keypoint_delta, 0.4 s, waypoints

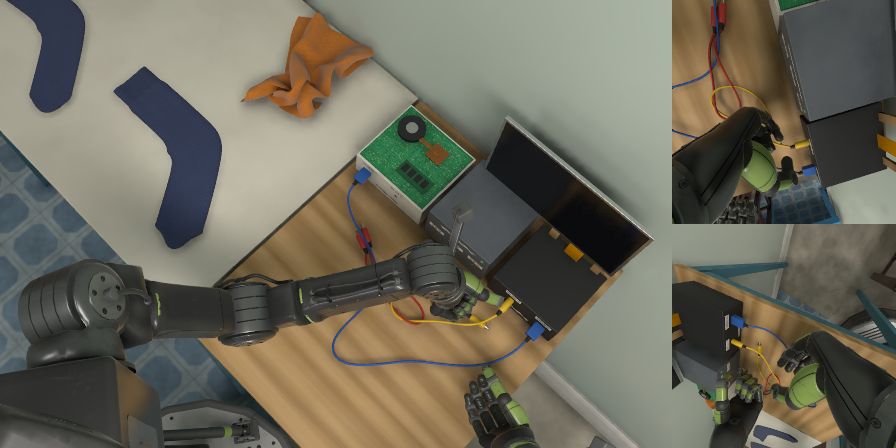R 242 1192 202, -35 15 92, 21 98 -8, 26, tips 15 26 124, 21 67 125, 4 67 126, -12 68 122, -28 70 109. L 253 1212 328, 81 55 -22, 46 -82 -35, 14, tips 17 -27 106, 17 -68 108, 7 -44 74, -10 -40 66, -21 -39 59. Base. Camera 1294, 0 93 36, 100 0 0

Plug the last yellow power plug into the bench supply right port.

R500500500499496500500504500t500500500i500500500m500500500r500500500l500500500 L505493505486512479484515493t500500500i500500500m500500500r500499500l500500500 B500500500
